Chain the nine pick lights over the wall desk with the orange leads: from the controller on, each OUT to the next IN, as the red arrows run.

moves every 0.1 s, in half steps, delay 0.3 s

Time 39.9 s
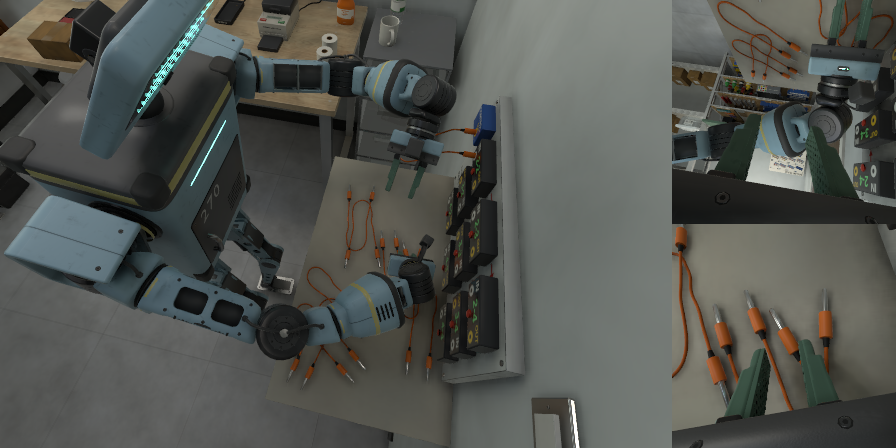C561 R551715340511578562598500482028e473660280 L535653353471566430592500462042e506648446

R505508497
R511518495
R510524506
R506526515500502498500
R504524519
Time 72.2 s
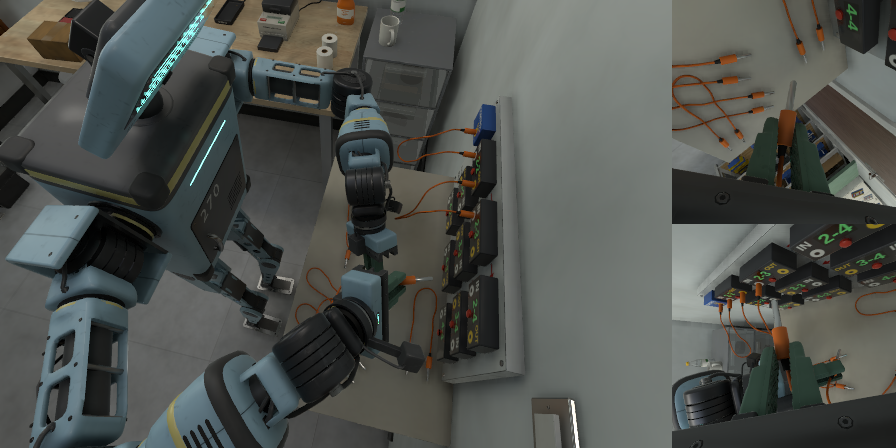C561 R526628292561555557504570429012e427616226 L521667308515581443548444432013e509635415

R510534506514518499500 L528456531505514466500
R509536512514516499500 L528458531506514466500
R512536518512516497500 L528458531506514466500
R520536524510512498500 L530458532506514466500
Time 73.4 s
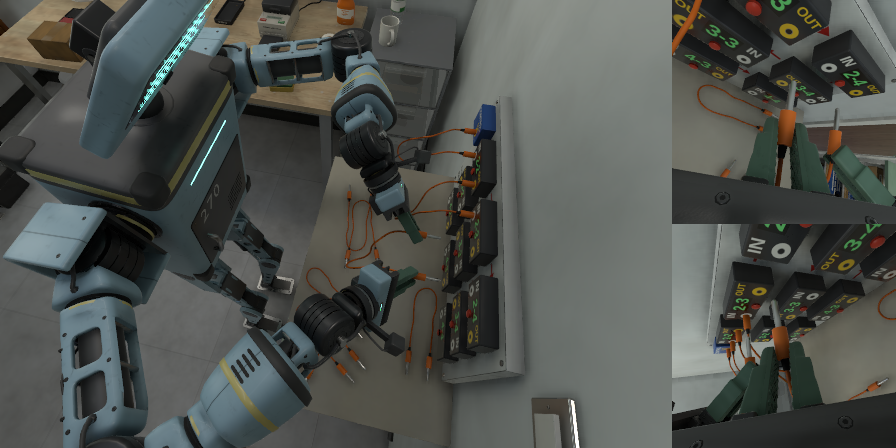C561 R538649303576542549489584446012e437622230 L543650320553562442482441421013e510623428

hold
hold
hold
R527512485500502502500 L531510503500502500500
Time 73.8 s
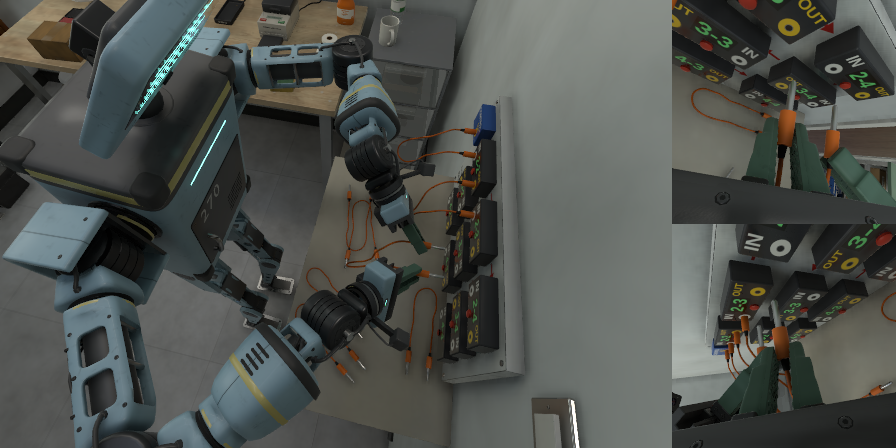C561 R539650304576542549489584446012e437623230 L544652318553561442482441421013e510624427

R553522471 L559516505
R558520474 L564514502500502498500
R550506484e526494517 L550504495
R535500490e522494515 L535498492
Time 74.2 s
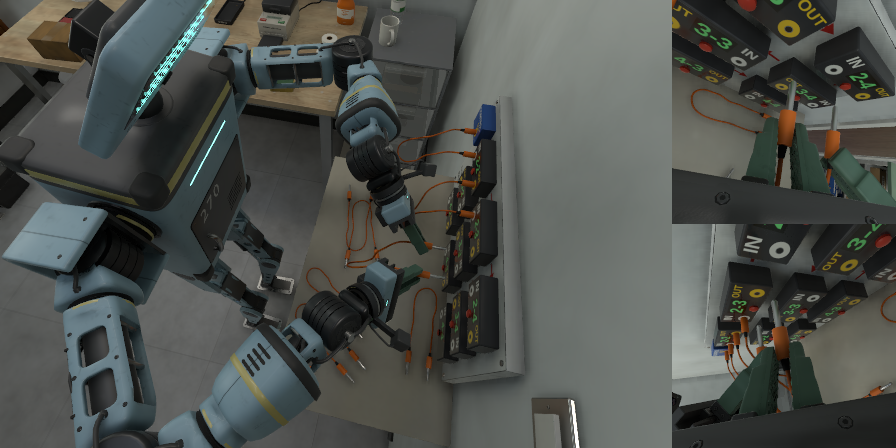C561 R541651303576542549488584447012e438623230 L546653318553561442482441421013e510625427

R525498494e517500511 L525498494
R523500495e514504509 L523500495
R525502494e517506511 L525502494
R527498492e514506509 L527500494
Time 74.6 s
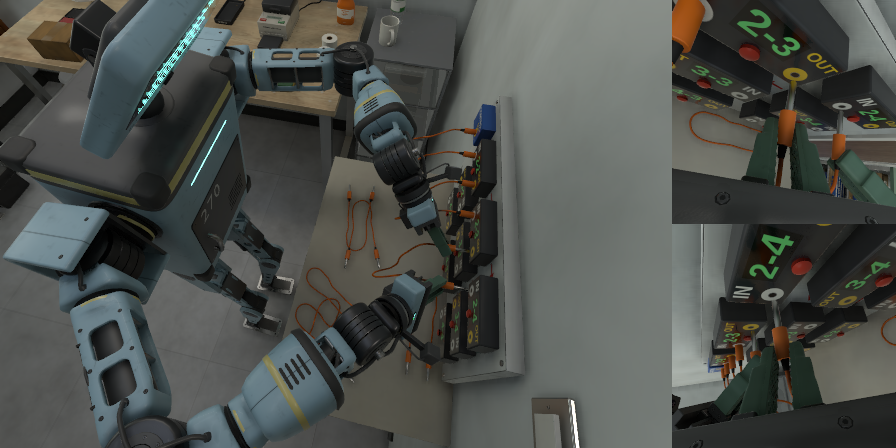C561 R552653299576542549488584447012e444622234 L558654318553561441480441421013e510627425

R525500494e515510511 L527500494
R529500493e515510511 L531500493
R533500490e515506511 L535500492
R533502492e514508509 L537502491
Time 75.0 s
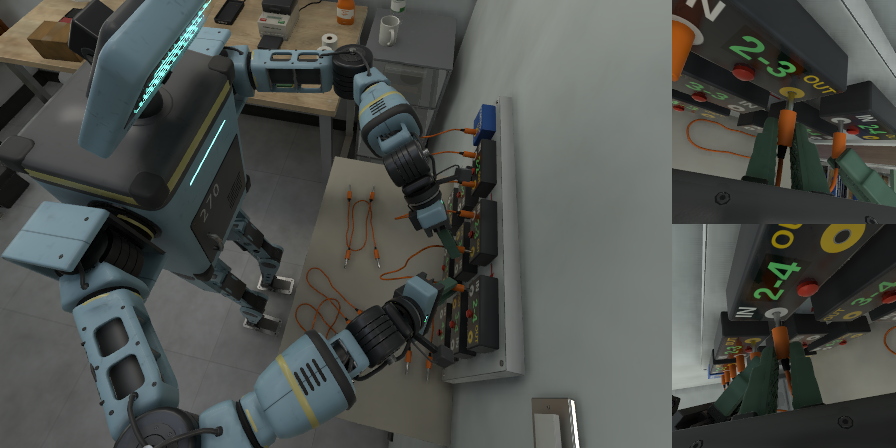C561 R557653298576543549487584447012e448624236 L562654316552561441481441421013e510627421

R533502490e514508509 L541502491
R531502491e512506509 L539502491
R531500491e512504509 L535502492
R531500491e510502508
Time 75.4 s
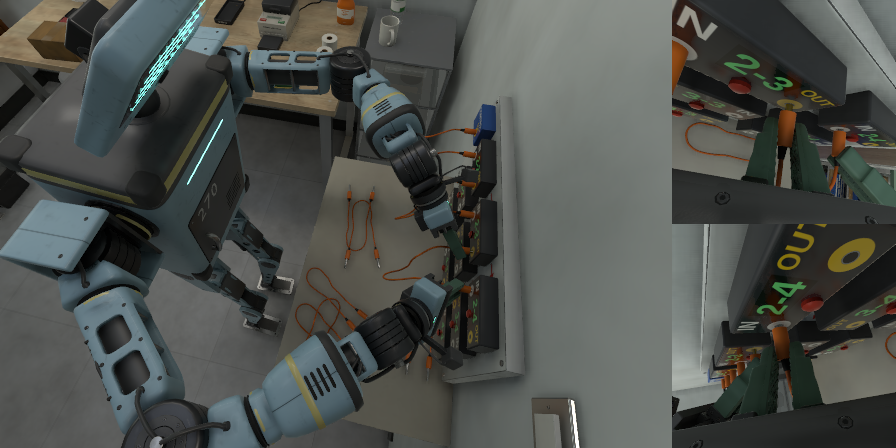C561 R560653297576543549487583446012e450625238 L565654316552562441481441421013e510627420

Re508500506
hold
hold
R519502494 L518502496
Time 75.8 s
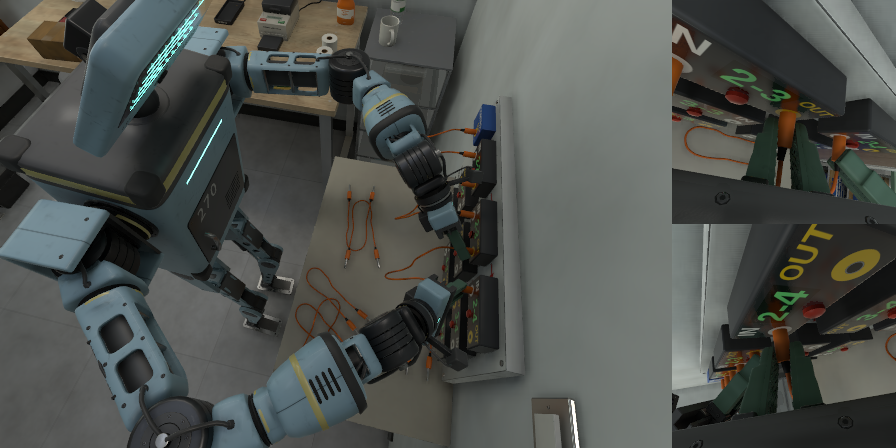C561 R561653297575544550487583446012e451627239 L566654316552562441481442421013e509627418

R509502496501502496513 L508502498497500497512
R507502496 L504502499
R506502499
hold
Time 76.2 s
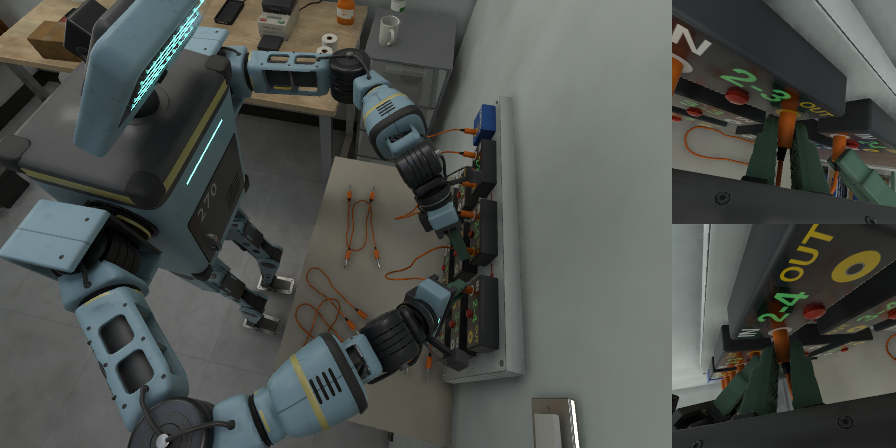C561 R561653297575544550487583446012e451626238 L566654316552562441481441421013e510627419

hold
hold
hold
hold
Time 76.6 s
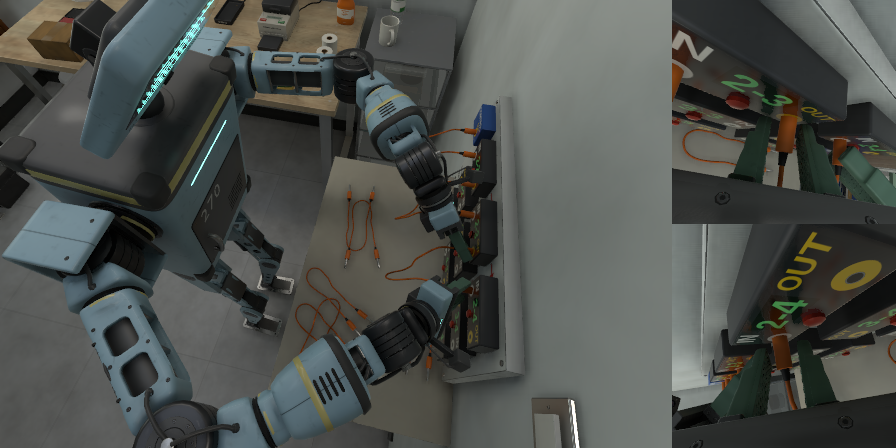C561 R562653297576542549488584447025e450626238 L567654316553561441480441422025e510628420

hold
hold
hold
hold
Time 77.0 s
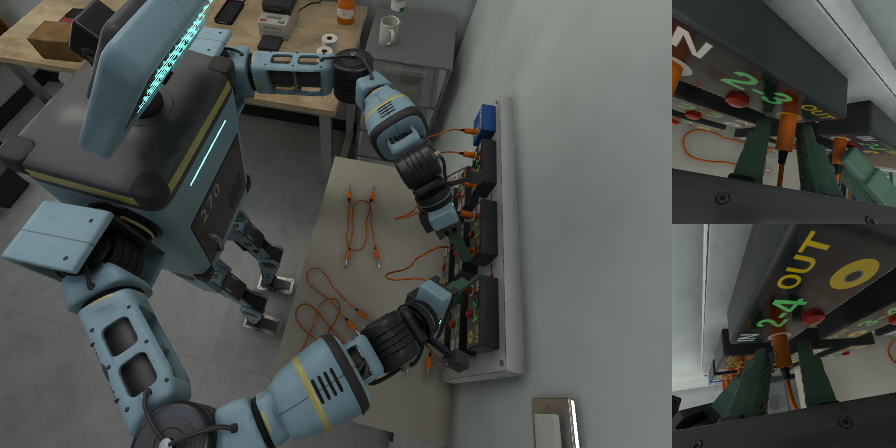C561 R562653297576542549488584447025e450626238 L567655315553561441480441422025e510628420

L500498500
Le500490500
hold
hold
R463484480500502502500e466480475 L469478526
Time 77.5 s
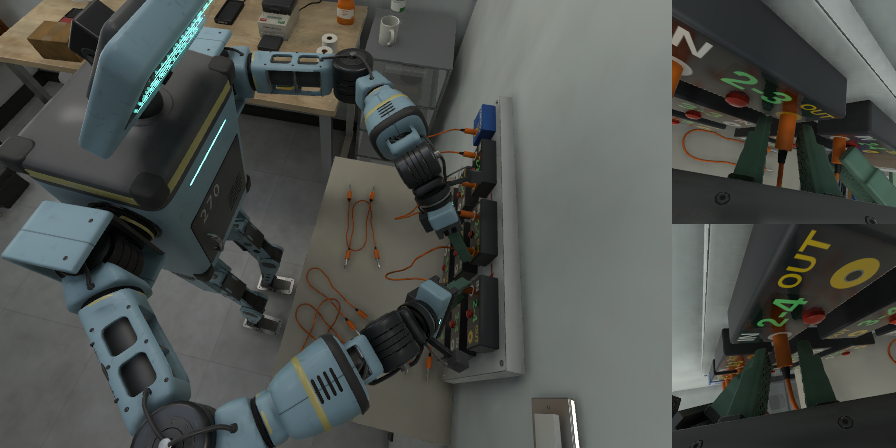C561 R562653297576542549488584447025e450626238 L567654315553561441480441422025e510628420

R426470462501502506500e430472454 L435458548502500500500
R415480462506504515500e429482459 L408464546504504499500
R426504472510506526500e446492471 L396492528506506499500
R448526477514506534500e467498483 L395524516508508500500
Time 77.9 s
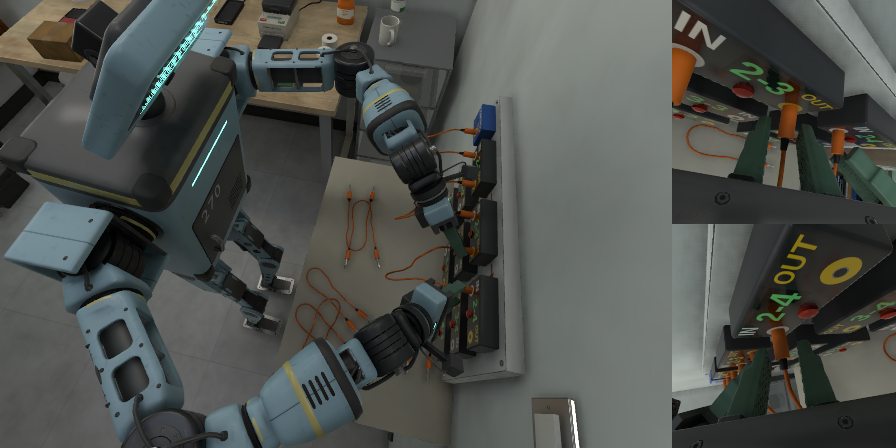C561 R557651293576543549486584447025e447625236 L563652319553561441480441422025e510626423

R461532484514506536500 L397536505510510500500
R464530488514508534500 L396538501512512497500
R460532489514508534500 L393546498512512497500
R462530488514508534500 L400554492514514497500e503508477
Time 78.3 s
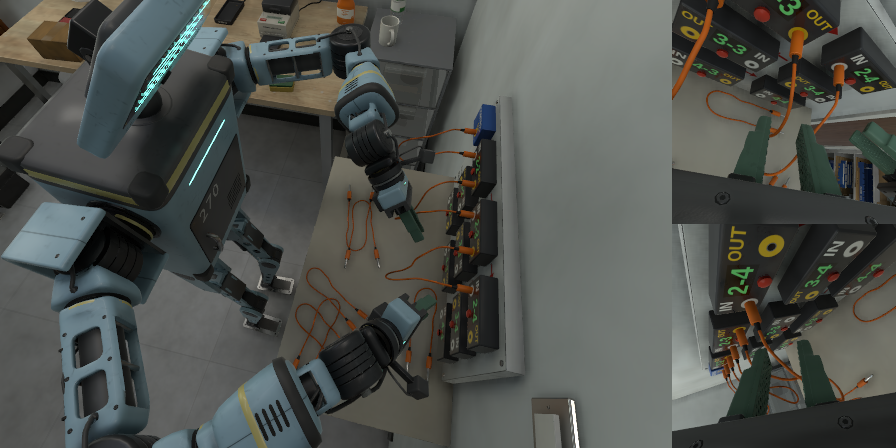C561 R541653287567555550465583457025e434622229 L538652325550564441475446420025e509622434

R464530488514508536503 L412566483517518494500e504508462
R464532488514508536500 L438580469519522494500e502518448
R464532488514506534506 L460592458521524493500e502528438
R464530488516506533500 L475596452522526489500e499530433
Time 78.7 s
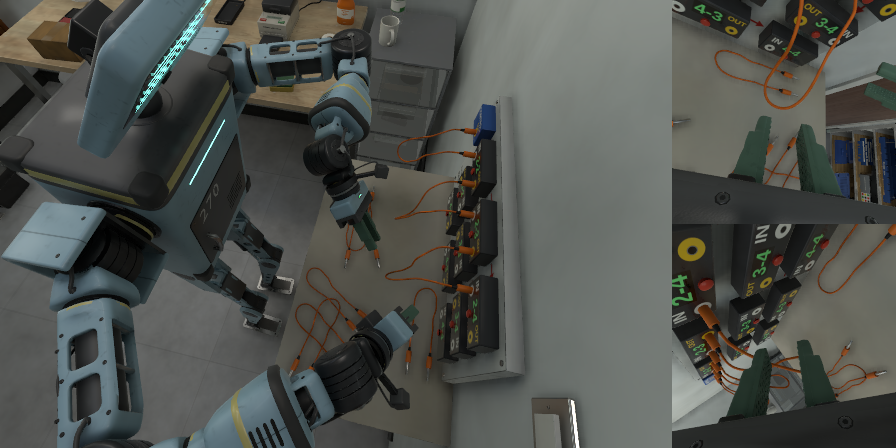C561 R533660285555565553442575468025e432623227 L516664324546568443464456418025e510624430

R464532488516508533503 L481600451524526486500e495532431
R464528488514508534500 L484598450522526487500e490532430
R462530488514508534504 L487598452522526487500e486534429
R462534488514508534500 L487598452521526485500e481538428
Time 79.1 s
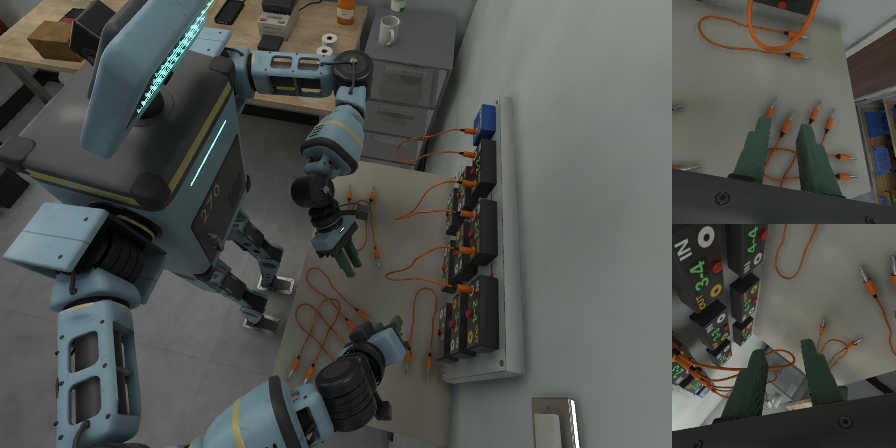C561 R526666283542570557425563479034e430624226 L510682315542573446448470420025e510629419

R464530488514508534503 L487592452519524483500e476536430
R464530488514508534500 L488582458515522486500e475534438
R464530488514506534500 L490566467512518489500e479530452
R465530490514506534500 L494538483507510494500
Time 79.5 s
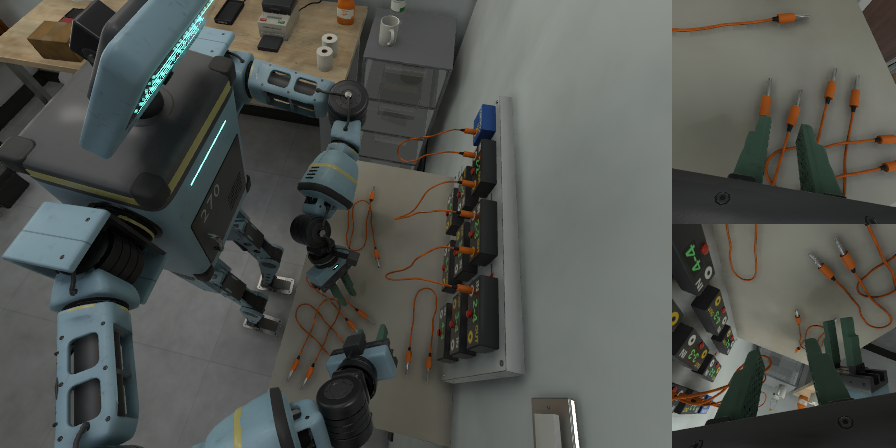C561 R518673280528572563410543490041e429626226 L507704304540577450431490428025e507637403

R469524491513506530500
R481516496508504517500
R494506499
hold
